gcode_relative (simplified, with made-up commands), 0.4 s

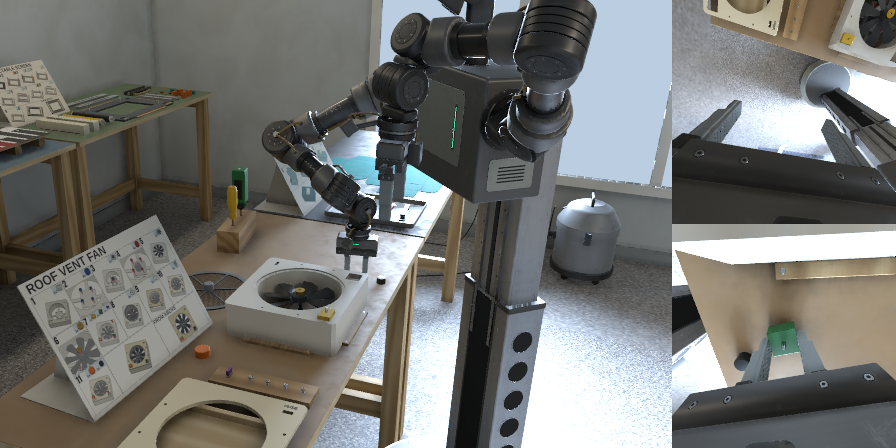R 219 -220 27, 0 0 -100, 87 -49 0, 35. L 398 316 456, 0 0 -100, -61 -79 0, 110. Base. Camera 930 1347 878, -35 -86 -38, -93 37 3

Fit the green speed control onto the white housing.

T1 G91 G1 X10.3 Y2.4 Z36.7 A0.0 B0.0 C-1.0 S0.0
